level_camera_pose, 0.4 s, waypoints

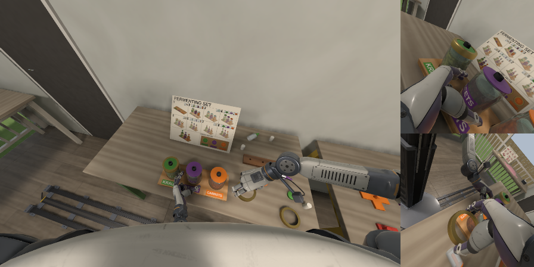R 203 618 165, 0 100 0, -98 0 -21, 82, tips 15 -1 125, 24 96 126, 6 97 125, -10 42 56, -22 42 51. L -54 707 240, 57 33 75, 80 0 -60, 96, tips 15 11 123, 24 -104 125, 6 -105 126, -10 -40 66, -21 -39 59. Base. Head 0 52. Camera 770, 0 79 62, 100 0 0
R551655291500600500402500479082t500500500i500500500m500500500r500500500l500500500 L486677310557533575580500440096t500500500i500500500m500500500r500500500l500500500 B500500500 E500500

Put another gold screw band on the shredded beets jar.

R528645301500600500406500466068t501513501i500493501m500493500l501499501 L491677317557534575580500440096 B500501500 E502500
